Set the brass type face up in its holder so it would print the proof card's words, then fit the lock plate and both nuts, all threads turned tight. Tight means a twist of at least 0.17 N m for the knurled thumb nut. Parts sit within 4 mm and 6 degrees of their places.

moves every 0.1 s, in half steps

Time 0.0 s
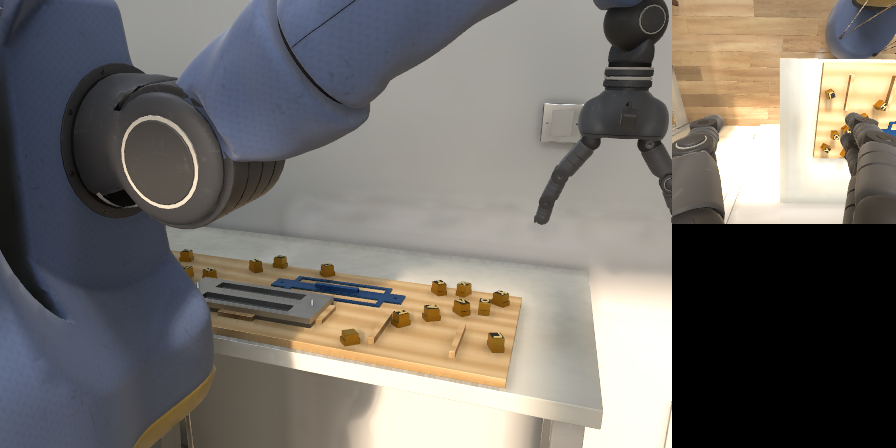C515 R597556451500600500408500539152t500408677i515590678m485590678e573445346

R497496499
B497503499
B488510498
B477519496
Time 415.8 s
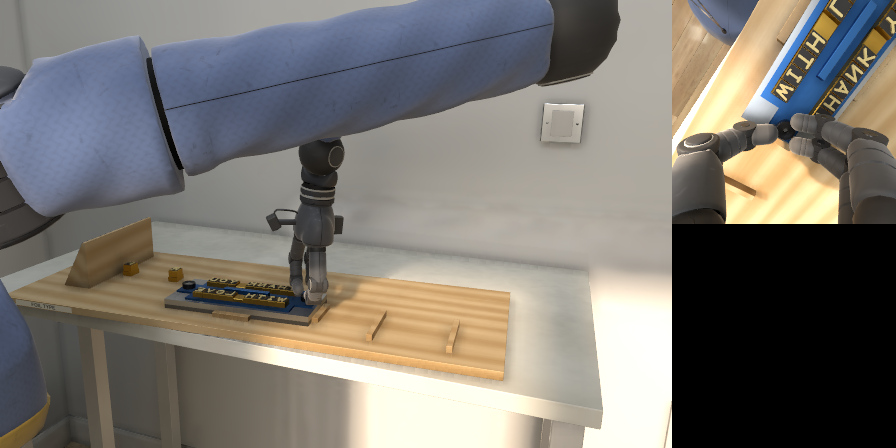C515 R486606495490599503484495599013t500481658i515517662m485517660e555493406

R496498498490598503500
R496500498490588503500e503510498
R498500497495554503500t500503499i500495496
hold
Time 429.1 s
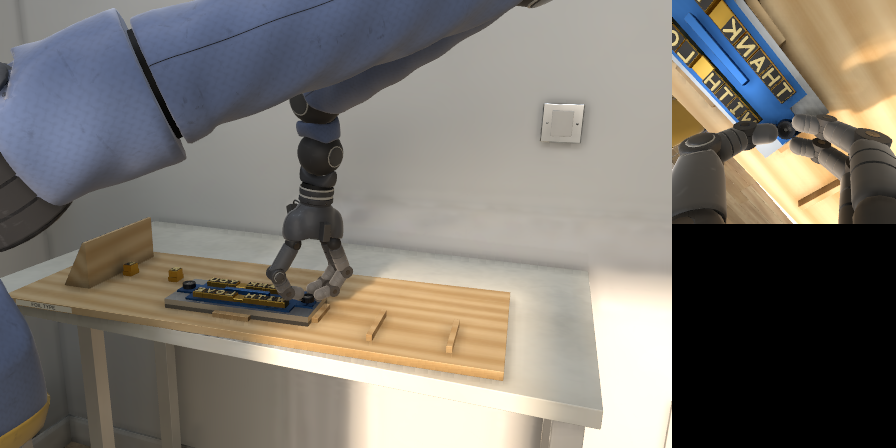C515 R485606494490599503586507551013t500482659i515518660m485517660e547473409

R499498498498506501500t500499499i500495500m500495500
R497500499496540500500t500500498i500499499m500499499
R497500499492576502500t500502498i500498499m500499499
R496498500490594503500t500505497i500498498m500498498
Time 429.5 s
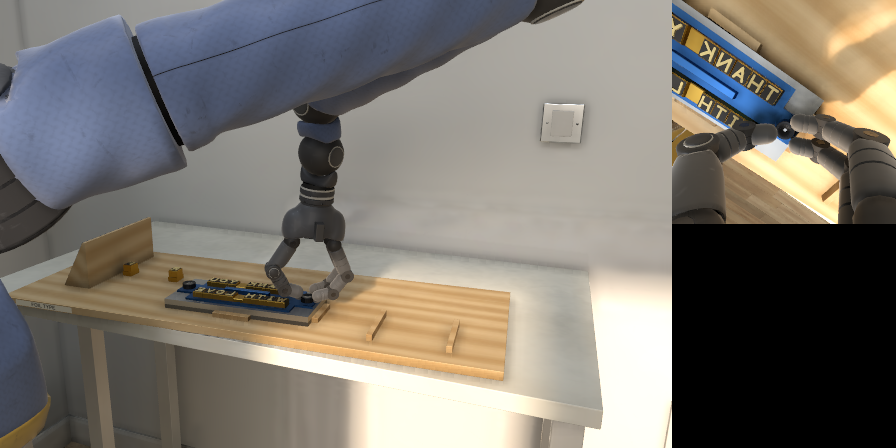C515 R486606495490599502598510516013t500481658i515517660m485517660e549477408

R497498499490598503500t500504498
R498498501492598502500t500505498m500497499e507516496
R498498501489598502500
R498498501489596502500
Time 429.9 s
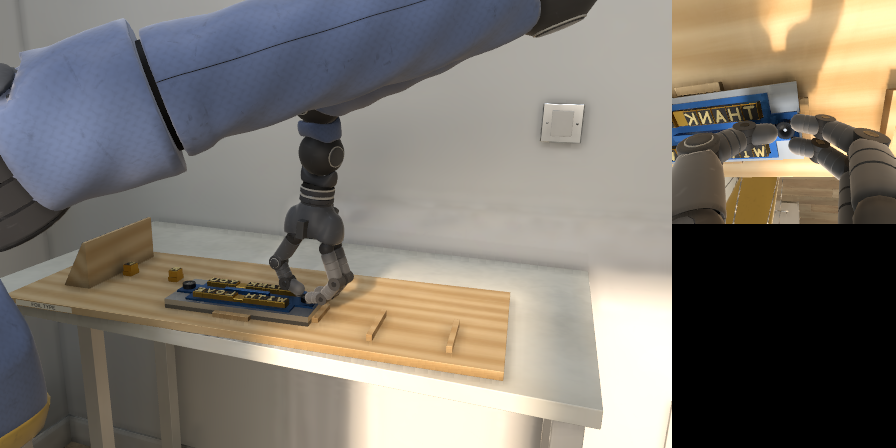C515 R486606495490599502584510446013t500481659i515517659m485517660e550481408

R498498501490596503500e507520496
R500500500492598502500
R500500500489598502500
R500498500489598502500e506516499
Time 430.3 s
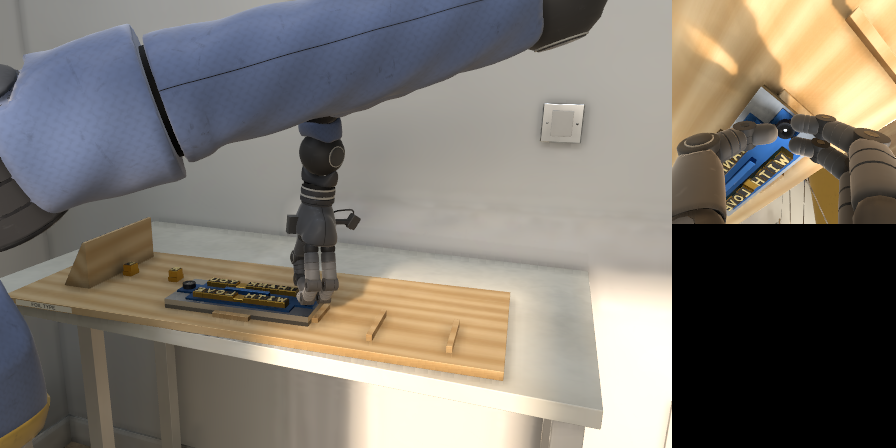C515 R486606495490599502527505404013t500481659i515517659m485517661e552484408

R500500500490598503500
R502500499492596502500e507514492
R502500499490596503500t500504498i500497500m500495497
R502498499489598502500
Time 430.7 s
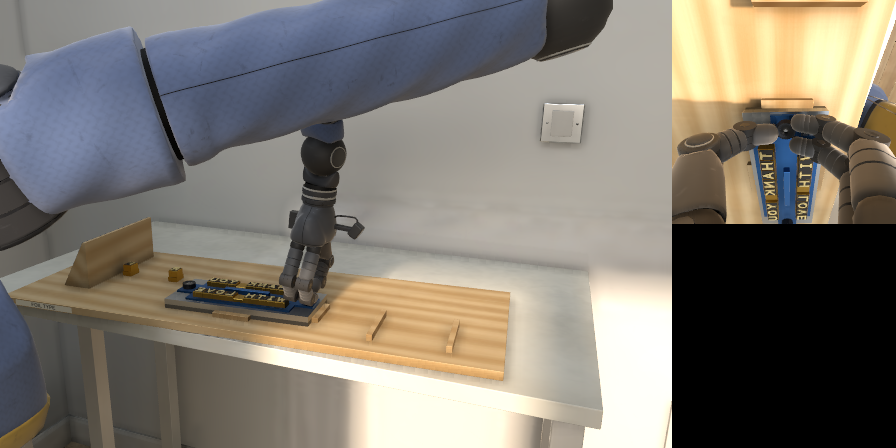C515 R486606495489599503456498410013t500482658i515517660m485518661e553487407

R501498497489596502500e502504499
R499498498490594503500e500494496
R499498498492594502500
R499498498492596502500e504514495
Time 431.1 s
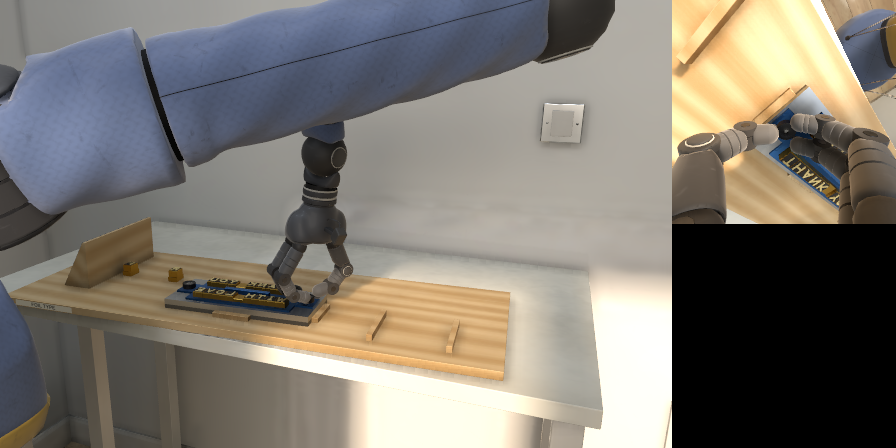C515 R487606495490599503409492460013t500482658i515517660m485519661e553487406

R499498498490596503500
R499498498490598503500e503516498
R499498498490598503500t500502500m500493496
R497498499490596503500e503514498
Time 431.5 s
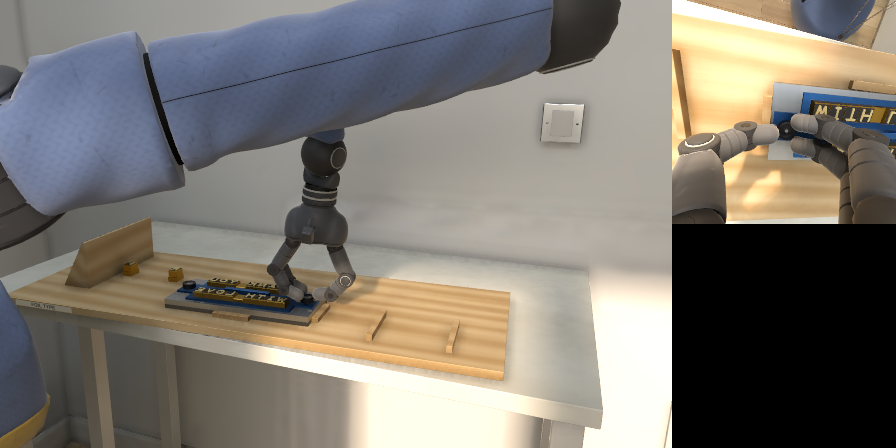C515 R487606494490599503406489531013t500483658i515517661m485519661e554490406

R497498499490598503500
R497498499490598503500e502512499
R497500499490598503500
R498500501490598503500
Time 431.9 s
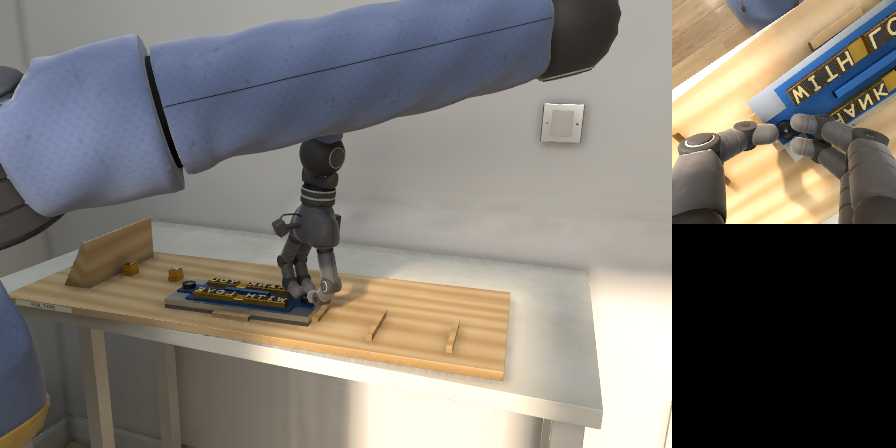C515 R486606494490599503443492582013t500482658i515517661m485518660e554492406

R500498500490598503500e503514498
R500498500490596503500
R500500500490596503500e502512499
R499500498492588502500
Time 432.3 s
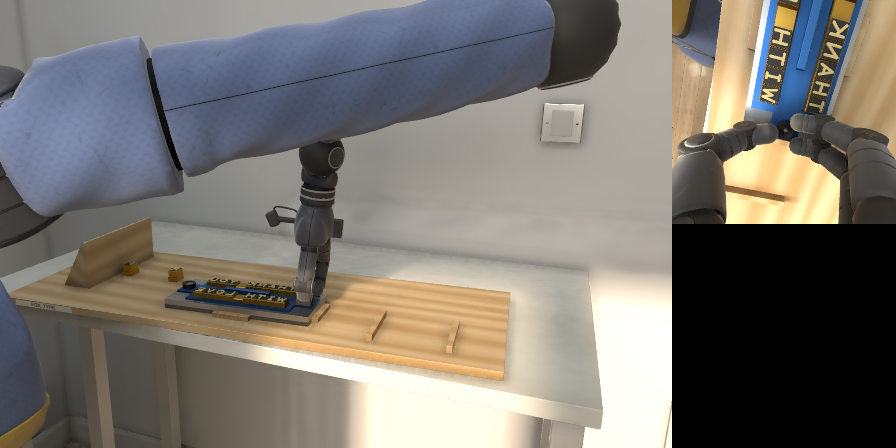C515 R486606494490599503511498599013t500481659i515516661m485518660e555494406

R499500498494554501500
R499500498498520501500
hold
hold
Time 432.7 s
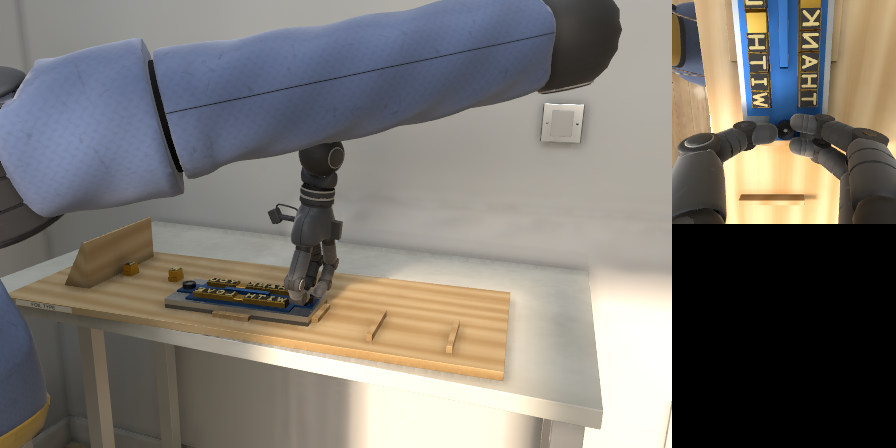C515 R486606494490599503535501594013t500481659i515516661m485517659e555495406

Rt500502499m500496498
R501498497500494500500t500501500i500499500m500499500
R501498497503462498500t500499500i500501500m500501500e499496498
R502500499507424496500t500497500i500503500m500503500
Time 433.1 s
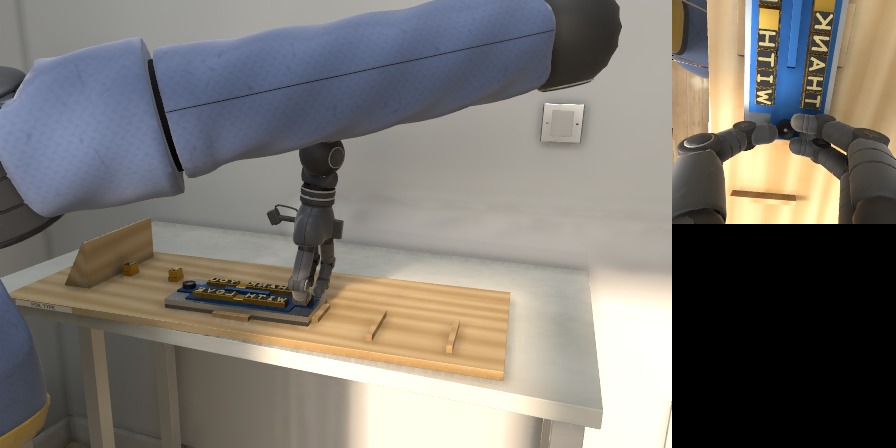C515 R486606494490599503525500597014t500481659i515517661m485517660e555495406

R502500499510406497500t500496500i500503500m500504500e497494499
R499498498510402497500i500503500
R497496499510402497500m500501500e500492496
R498496501510402497500i500502499
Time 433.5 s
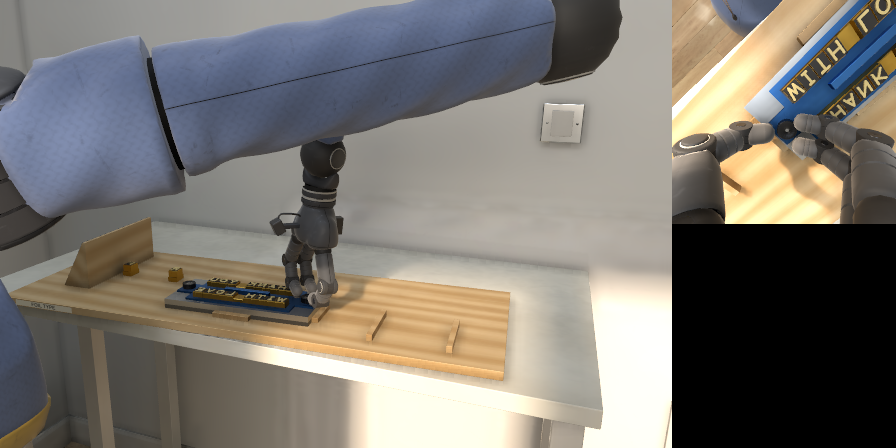C515 R487607494490599503448492585021t500477659i515521661m485521660e555493406

R498496501510402497500e499490498
R500496500510404497500
R498498501510404497500m500501500e499492498
R498500501510402497500
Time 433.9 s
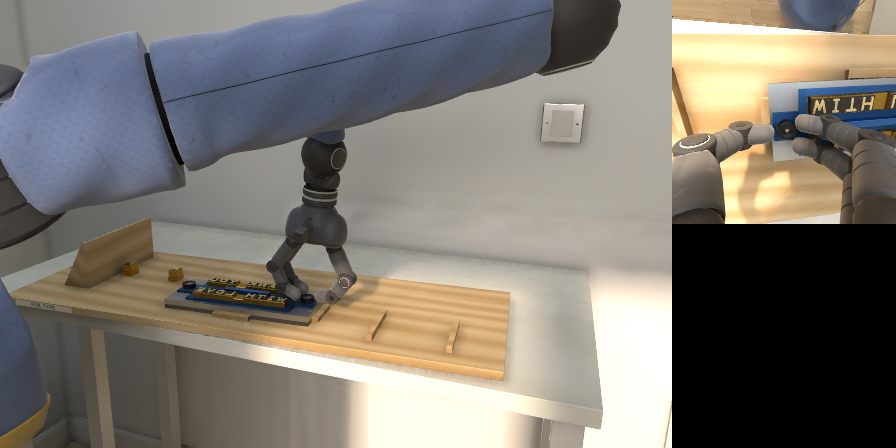C515 R487607495490599503405489528022t500477659i515522660m485521660e554490406

R498496501510402497500e497490499
R498496501510404497500
R497496502510404497500e497490502
R496498500510402497500
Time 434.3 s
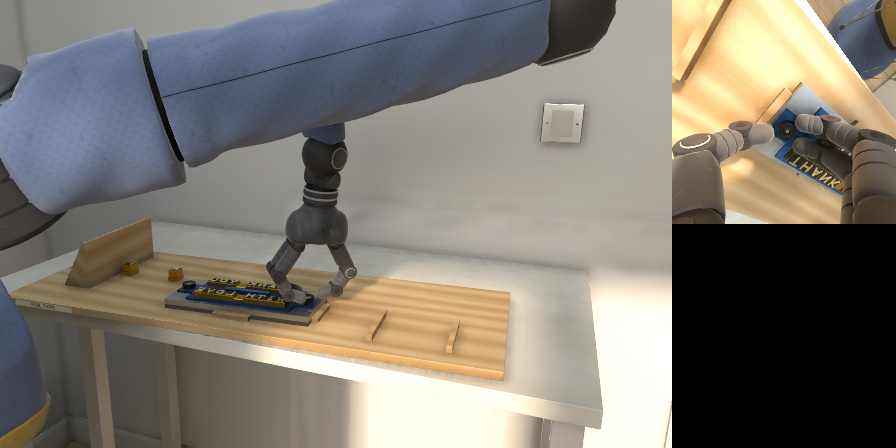C515 R487607495490599503410492457022t500477659i515522660m485522660e553488406

R496496500510402497500e497490502
R496496500510402497500
R496496500510404497500e495488503
R496498500510404497500
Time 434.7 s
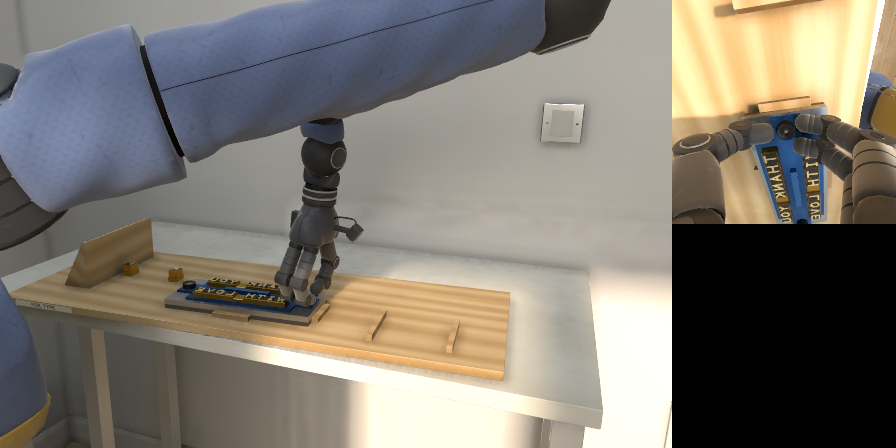C515 R486606495490599503461498408022t500477659i515522660m485522660e552485407

R496496500510404497500
R496498498510402497500e497490499
R496498498510402497500
R495496499510402497500e496486500
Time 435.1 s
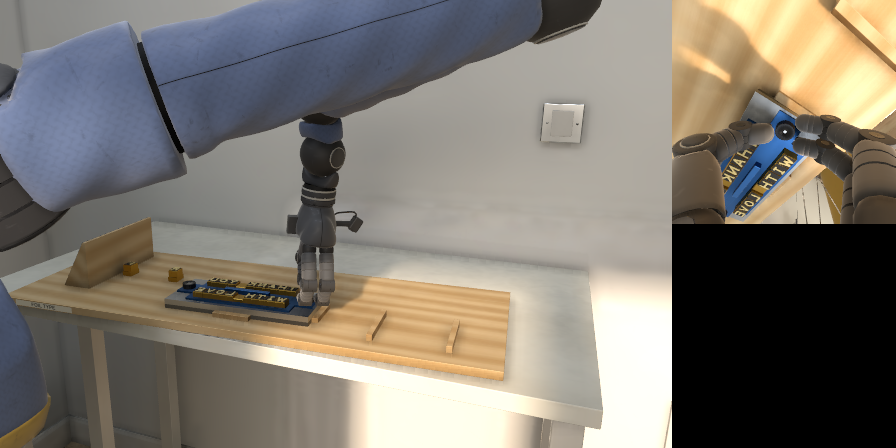C515 R486606495490599502532506405022t500477659i515522660m485522660e551482408

R495496499510404497500
R495496499510404497500e496488500
R496496498510404497500
R496498498510402497500e497490499
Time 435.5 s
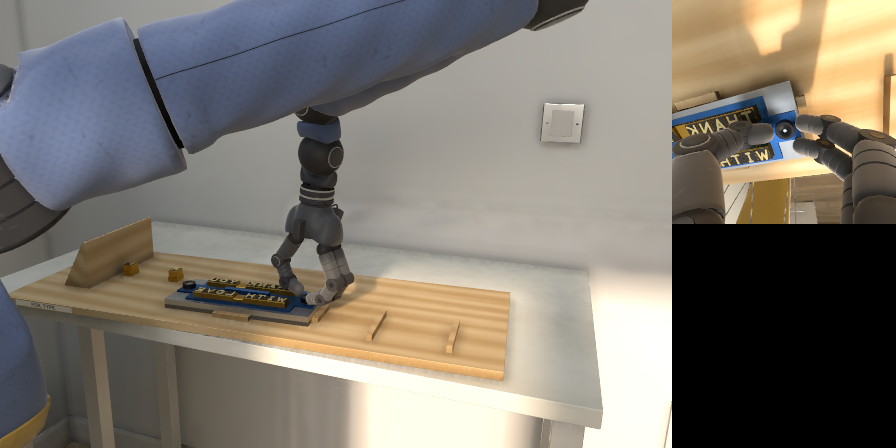C515 R486606495490599503586510450022t500477659i515522660m485522660e550479408

R496498498510402497500
R496496498510402497500e497488499
R498496497508404498500
R498496497508404498500e496488498
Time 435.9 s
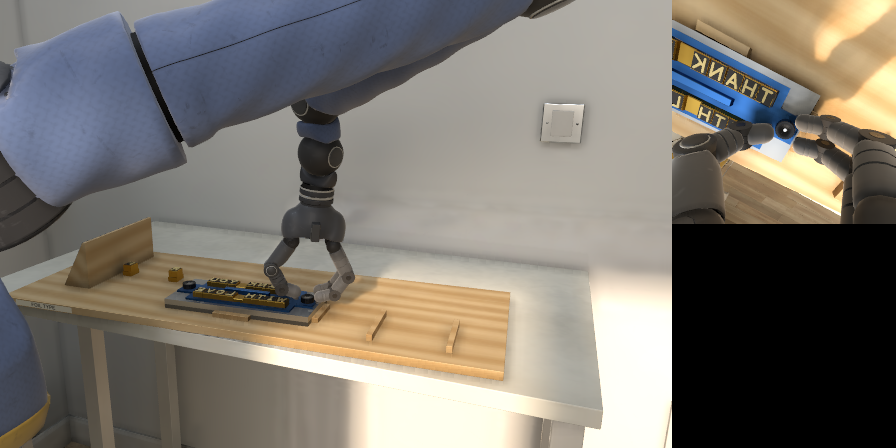C515 R486606495490599502597509521022t500477659i515522660m485522660e548476409

R498498497508412498500
R498498497506446499500
hold
hold
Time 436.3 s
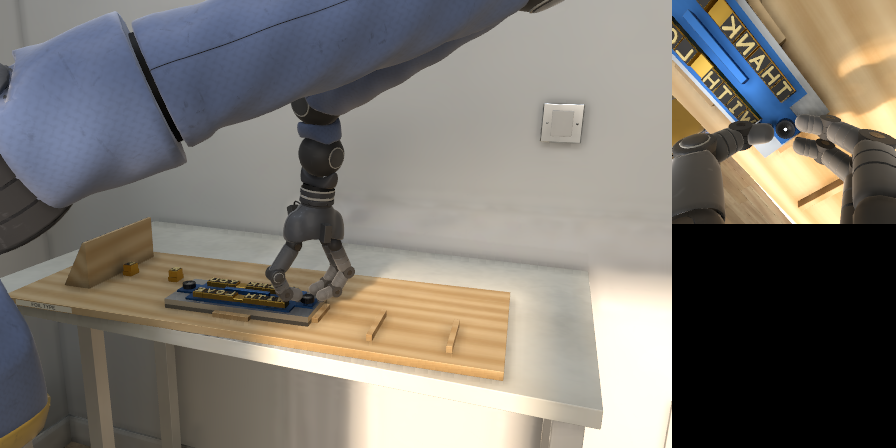C515 R486606494490599503585507551022t500477659i515522660m485522660e548474408

Rt500501500i500499500
Rt500505500i500495500m500495500
Re508518498
Rt500504500i500495500e511526496
R497498499500506500500t500503500i500495500m500495500e511528496
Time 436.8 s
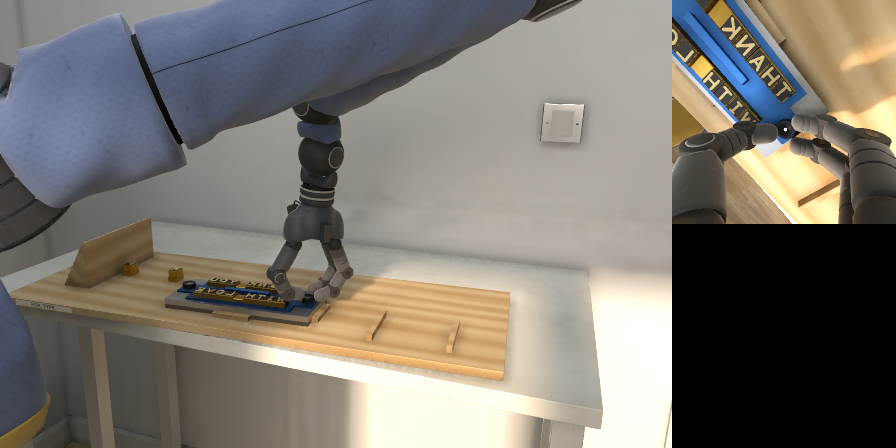C515 R486606494490599503586507551014t500481659i515518660m485517660e549477408

R497498499496540500500t500498500i500499500
R496498500492576502500i500500499m500495500
R496500500490594503500t500501499i500498499m500500499e506520499
R497498502490598503500t500504498i500497498m500498498
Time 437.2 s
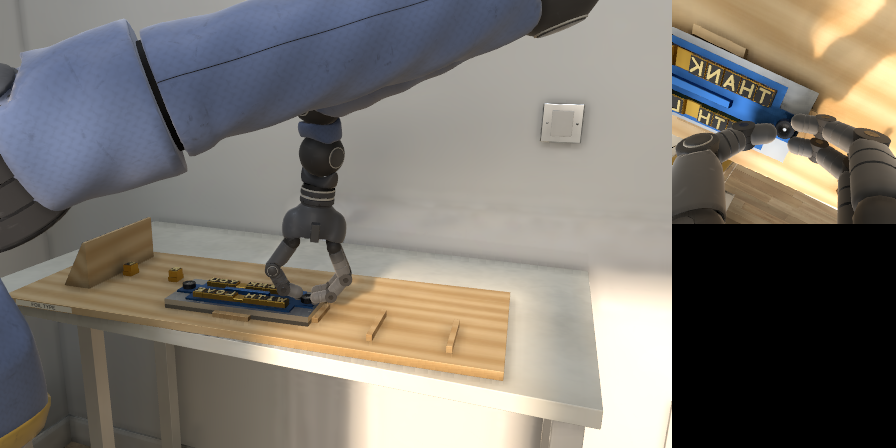C515 R486606494490599502599510507014t500480659i515517660m485515660e550481408

R497498502492598502500t500505497i500495498m500497498
R498498501491598501500t500505498e506516499
R498498501489596502500
R498498501490596503500e505514497
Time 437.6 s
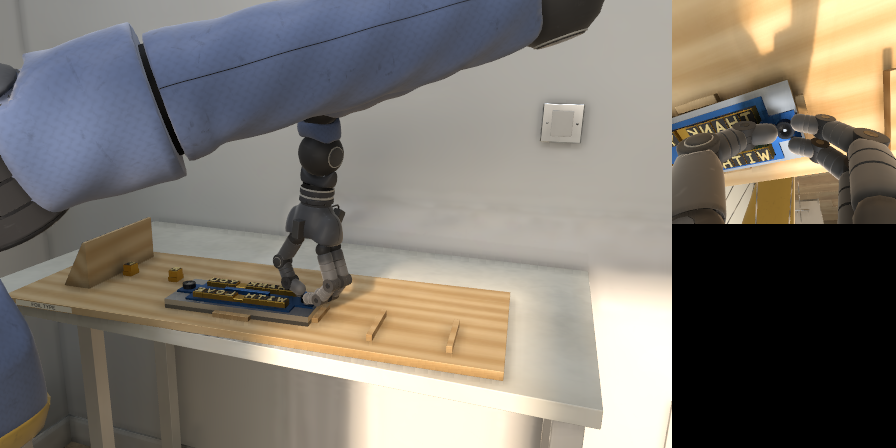C515 R486606495490599502573509432013t500481659i515517660m485516661e551484408

R499498503490598503500
R500498500490598503500
R501498502490596503500e506514494
R500498500491596501500
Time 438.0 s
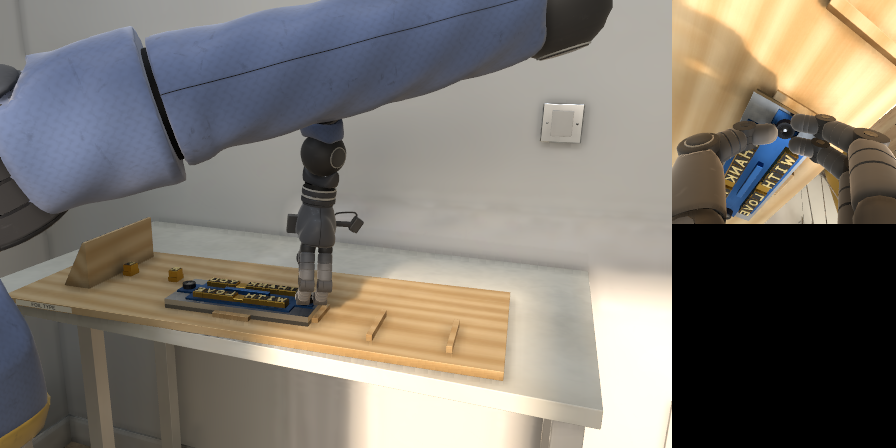C515 R486606495489599503519505402013t500481659i515517660m485517661e553486407

R500498500491594501500
R500498500490594503500e502506496
R502498499490596503500e499498498
R502498499489596502500
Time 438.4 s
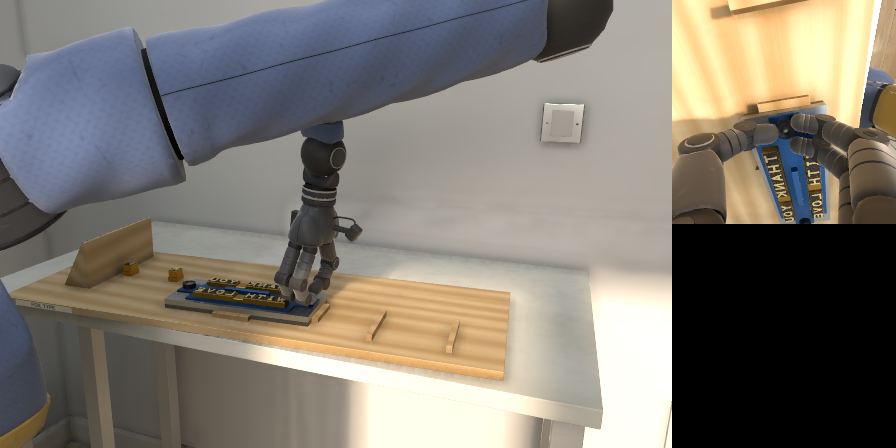C515 R486606495490599503443497418013t500482658i515517660m485518661e553487407

R501498497490596503500t500503499m500494496e502512496
R499498498490596503500
R499498498490598503500
R499498498490598503500e503516498
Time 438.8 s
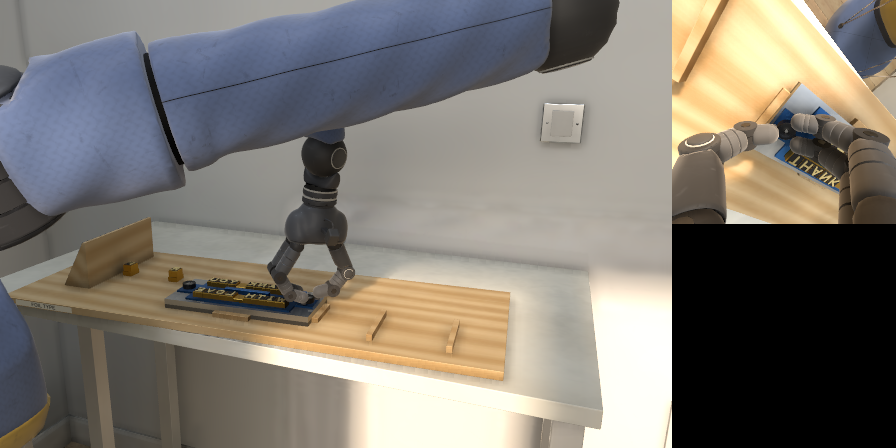C515 R487606495490599503406491468013t500482658i515517661m485518661e554490406

R499498498490596503500
R499498498490596503500
R499498498490598503500e504514495
R499498498489598502500
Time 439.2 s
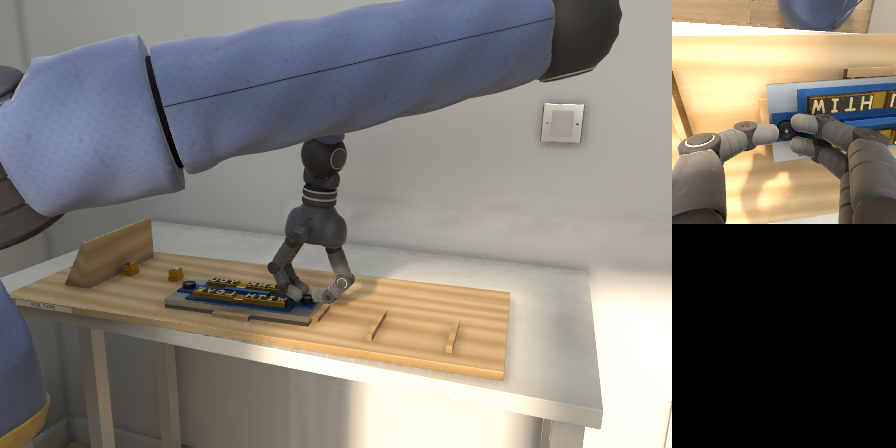C515 R487607494490599503412489547013t500482658i515517661m485519661e554492405

R497498499489596502500e505510497
R499498498490596503500
R499498498490598503500e504514495
R499498498490598503500
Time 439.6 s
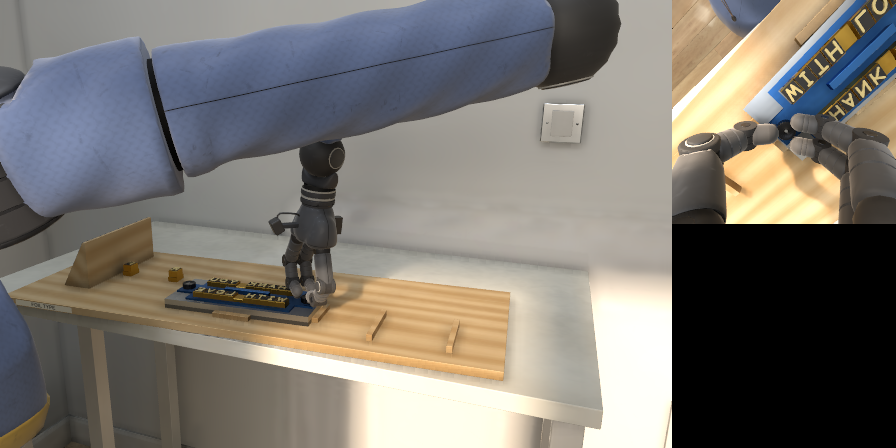C515 R486606494490599503465494593013t500482658i515517661m485518660e555494406

R499498498490598503500e504512495
R499498498490590503500
R499498498494558501500
hold
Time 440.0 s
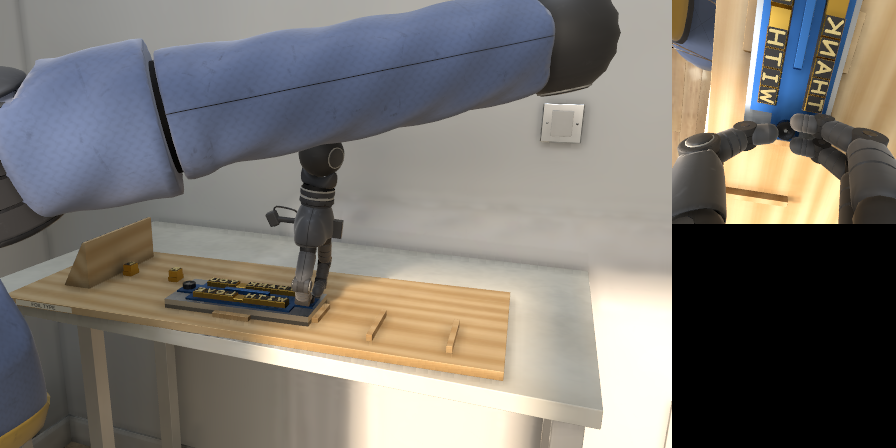C515 R486606494490599503517499599013t500482659i515516661m485518660e555496406

hold
hold
R501498497500500500500t500501500i500498499m500496499e500492496
Rt500499500i500500499m500499500e496484498
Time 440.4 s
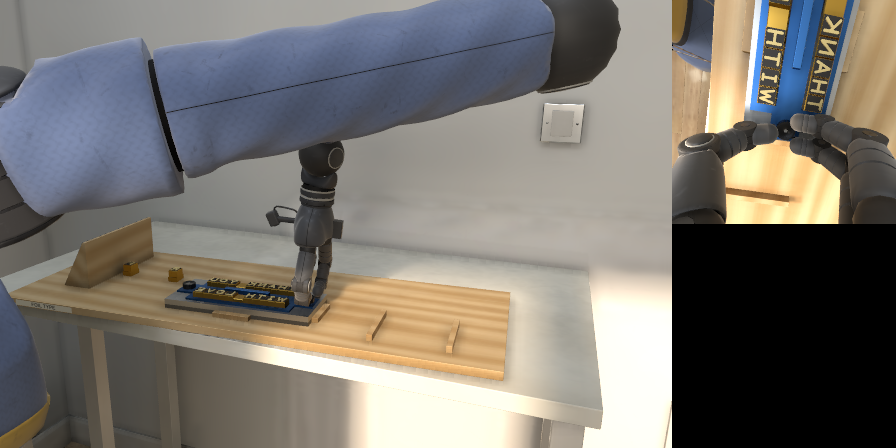C515 R486606494490599503517499599013t500482659i515516661m485518660e555495406

Rt500498500i500502500m500502500e496482498
R501498497500494500500t500497500i500503500m500503500e499482494
R502498499504460500500t500496500i500504500m500504500e499486494
R502498499508424498500m500502500
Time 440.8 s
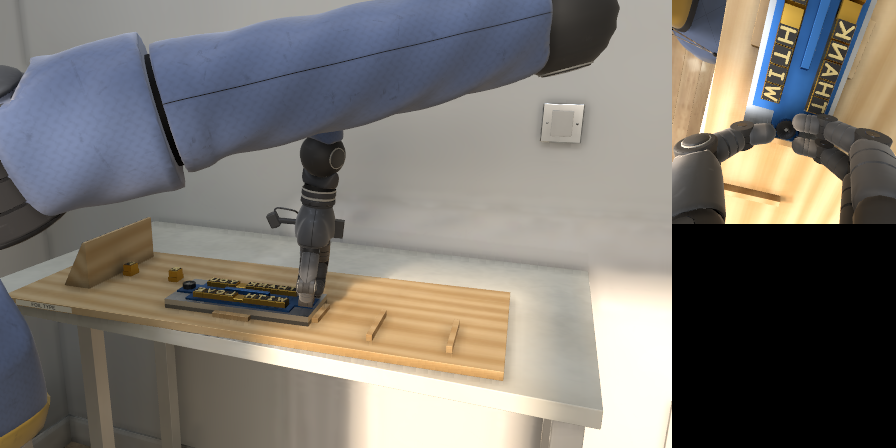C515 R486607494490599503498497600020t500478659i515520661m485521660e554491406

R499498498510408497500i500503500e500492496
R497498499510404497500
R498496501510404497500
R500496500510406497500i500500499e497494499
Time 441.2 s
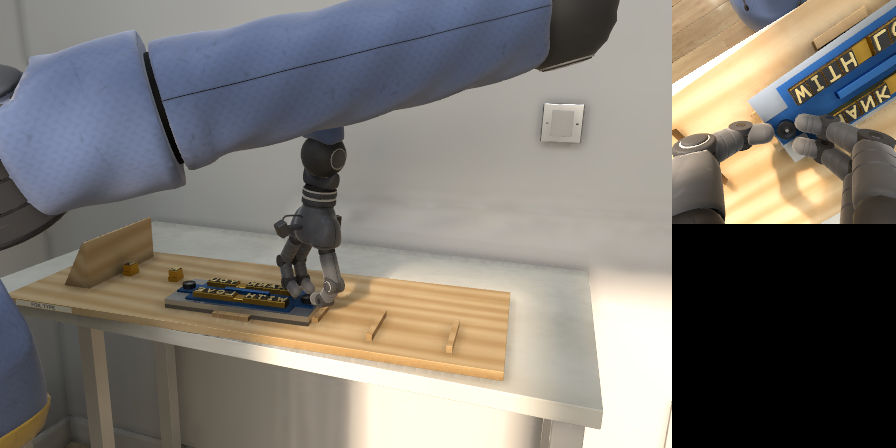C515 R487607494490599503440491580022t500477659i515522661m485521660e554489406

R500496500510406497500
R497496499510406497500e497490499
R497498502508408498500e501504502
R497498502508410498500
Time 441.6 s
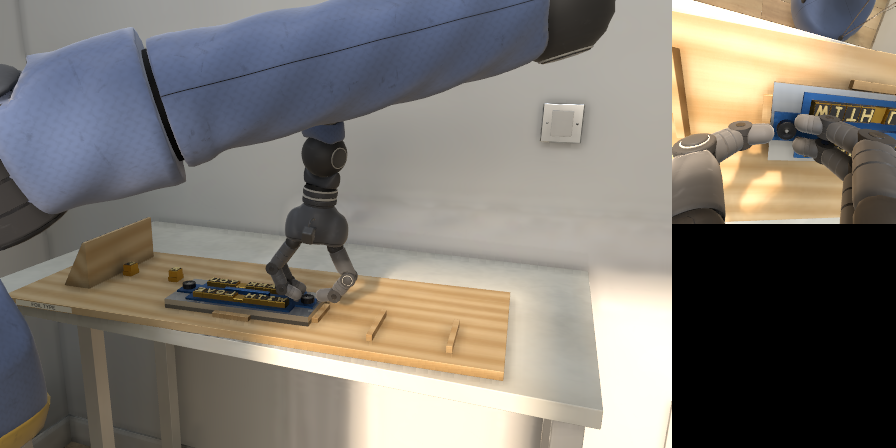C515 R487607495489599503402489514022t500477659i515521660m485521660e553487406

R498498501510408497500
R498496501510406497500e499492498
R496496500510404497500
R496496500510402497500e497488502
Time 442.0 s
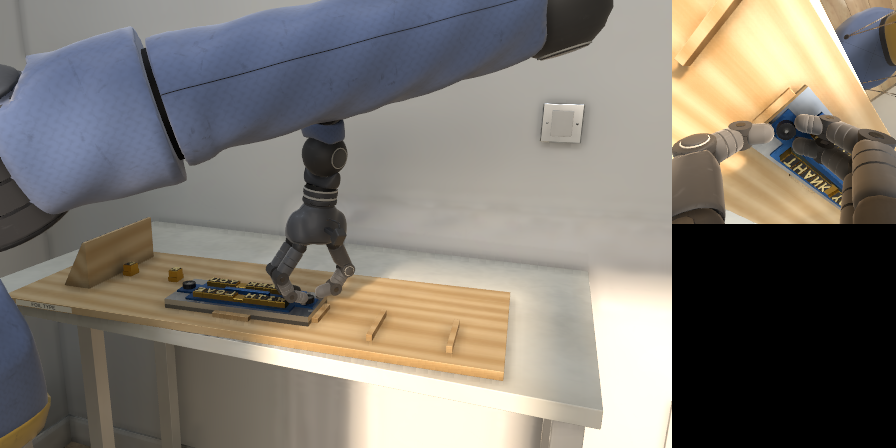C515 R487607495489599503412492454022t500477659i515521660m485521660e553486407

R496498500510402497500
R497496502510402497500e497488502
R496498500510402497500
R496496500510402497500e497488499
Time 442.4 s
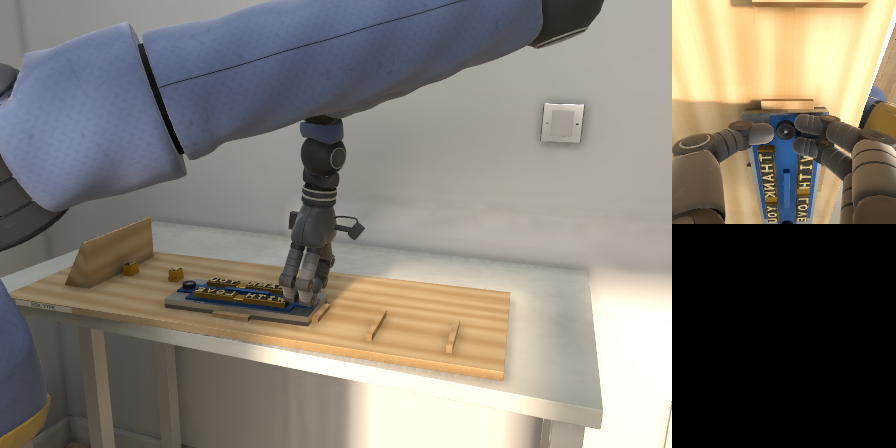C515 R486607495490599502474499404022t500477659i515521660m485521660e551483408

R495496499510408497500
R496496498506442499500
R497498499503478501500
hold
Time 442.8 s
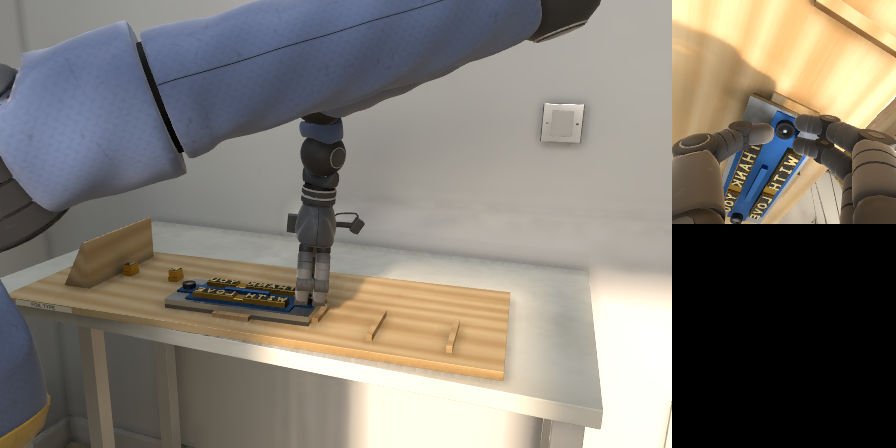C515 R486606495489599503509504400022t500477659i515521660m485521660e551482408

R497498499
Rt500504500i500496500m500496500
R495498499t500505500i500495500m500495500
R493498500499502498500t500505500i500495500m500495500
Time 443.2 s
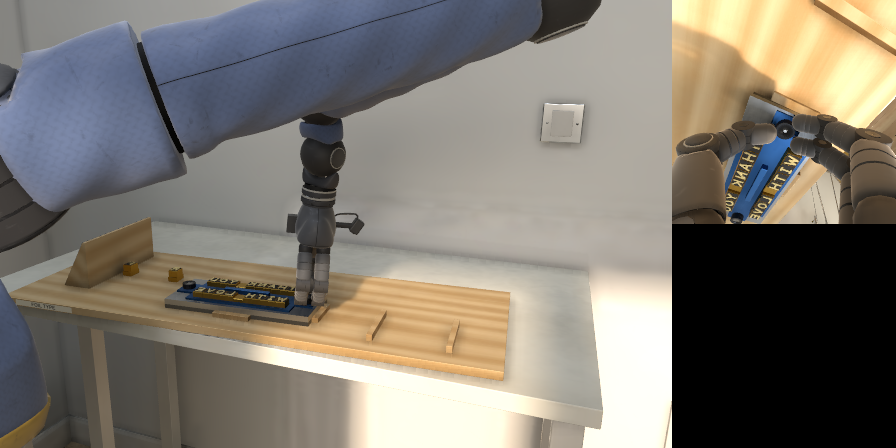C515 R486607495489599503509503400015t500480659i515518660m485518660e551482408

R493498500t500504500i500495500m500495500
Rt500498500i500499500m500495500
Rt500501499i500498499m500498499
Rt500506496i500494497m500494497
Rt500512493i500491495m500492494
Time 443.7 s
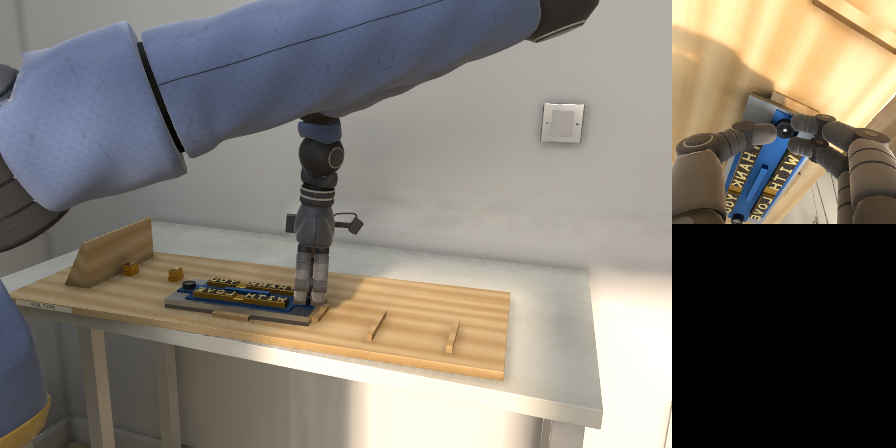C515 R486607495490599502508503400013t500481658i515517660m485516661e551482409

Rt500512493i500489494m500490494
hold
hold
R496498500500512500500e502502496
R496498500498528501500
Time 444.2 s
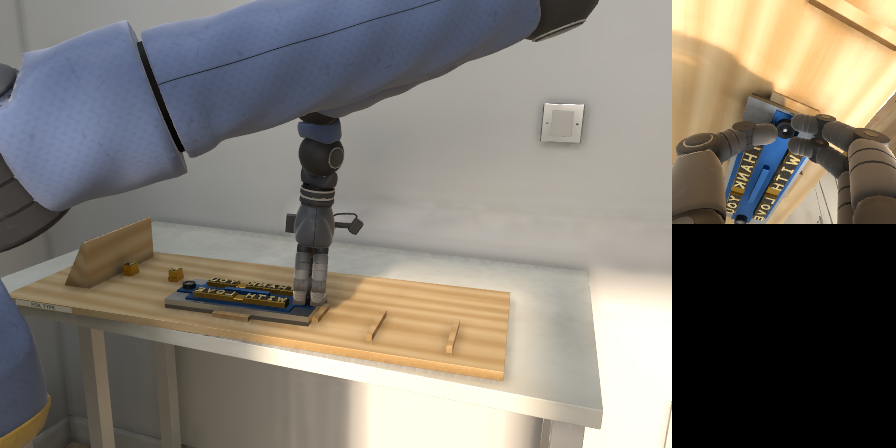C515 R486607495490599502505503400013t500481658i515517660m485516661e550482409

R496498500497546502500
R497498502495556503500e503512498
R497498502496550500500
R497498502496538500500
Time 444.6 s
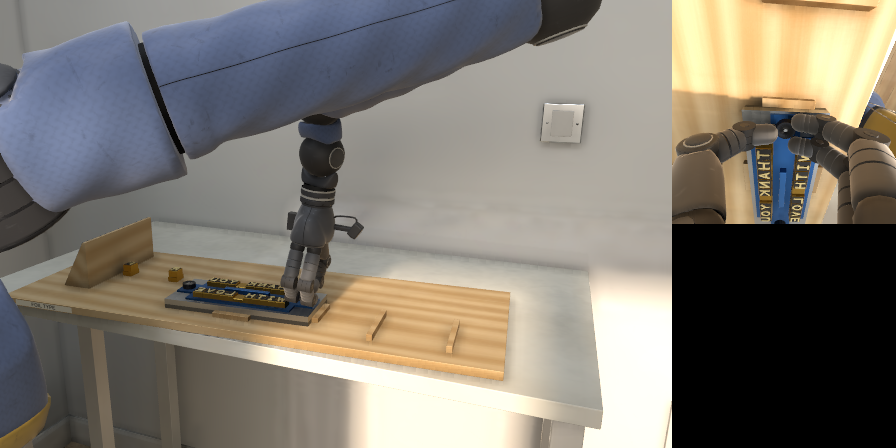C515 R486607495490599503468499405013t500481658i515517660m485516661e551483408

R496498500498522501500
hold
hold
R496498500498514501500
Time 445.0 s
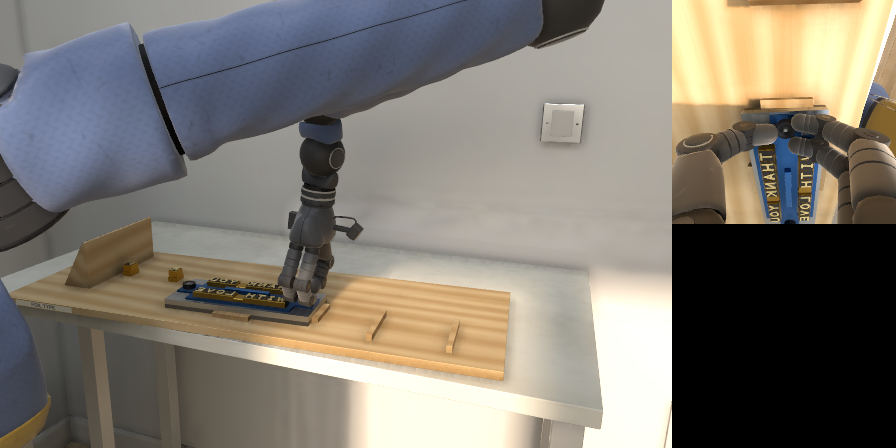C515 R486607495490599503462499408013t500481658i515518660m485516661e551483408

R497498502498524501500
R497498502498520501500
hold
hold
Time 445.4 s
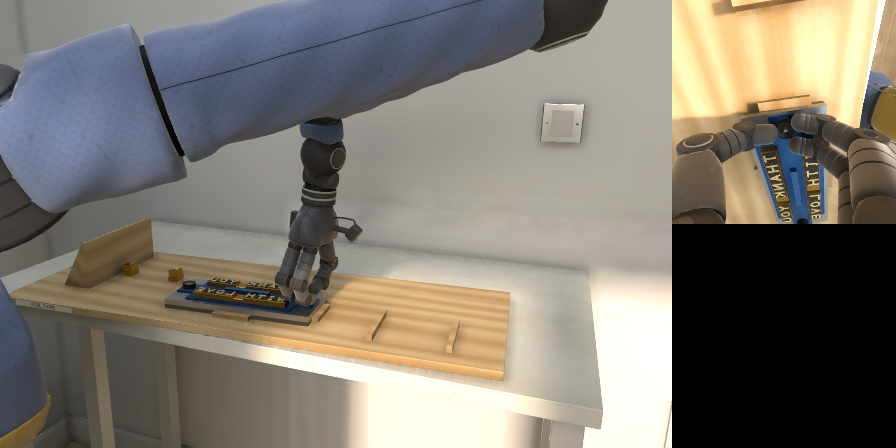C515 R486607495489599503453497412013t500481658i515517660m485517661e552484408

R496498500500514500500t500511495m500488493
R497498502497524499500
R497498502497518499500e499500503
hold
